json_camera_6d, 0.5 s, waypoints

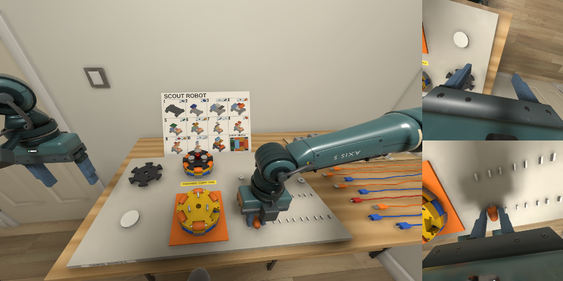R 122 218 385, 0 85 53, 100 -5 7, 27. L -347 98 349, 0 85 53, -100 4 -6, 90. Base. Head -4 32. Camera 426, 0 -85 -53
{"right": {"position": [0.122, 0.218, 0.385], "rotation": [-0.088, -0.530, 0.843, 0.996, -0.048, 0.074], "gripper": 0.027}, "left": {"position": [-0.347, 0.098, 0.349], "rotation": [0.073, 0.530, -0.845, -0.997, 0.039, -0.062], "gripper": 0.090}, "base": [0.000, 0.000, 0.000], "head": [-0.069, 0.561]}

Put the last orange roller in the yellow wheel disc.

{"right": {"position": [0.113, 0.203, 0.374], "rotation": [-0.034, -0.538, 0.842, 0.999, 0.017, 0.051], "gripper": 0.009}, "left": {"position": [-0.346, 0.098, 0.349], "rotation": [0.073, 0.530, -0.845, -0.997, 0.039, -0.062], "gripper": 0.090}, "base": [0.000, 0.000, 0.000], "head": [-0.067, 0.564]}
